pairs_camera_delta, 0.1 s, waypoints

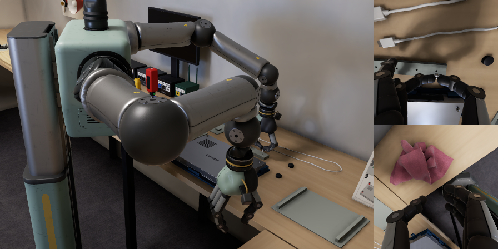R 111 222 909, -3 91 42, -99 5 -16, 36, tips 0 -28 145, 23 26 146, 0 26 147, -23 26 147. L 296 96 1512, -2 90 43, 64 34 -69, 3, tips 0 12 129, 23 -82 143, 0 -8 131, -23 -83 143. Base. Camera 1532, 2 -91 -42

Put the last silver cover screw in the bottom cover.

R: position x=+0 y=+0 z=+0 rotation rx=-0.3 ry=-0.1 rz=-0.3 thumb thumb_x=+0 thumb_y=+0 thumb_z=+0 index index_x=+0 index_y=+1 index_z=+0 middle middle_x=+0 middle_y=+1 middle_z=+0 ring ring_x=+0 ring_y=+0 ring_z=+0 | L: position x=+0 y=-13 z=-8 grip=-2 thumb thumb_x=+0 thumb_y=-4 thumb_z=-2 index index_x=+0 index_y=-2 index_z=-1 middle middle_x=+0 middle_y=+5 middle_z=-3 ring ring_x=+0 ring_y=-1 ring_z=-1 | base forward=-1 left=+0 turn_left=+0.0
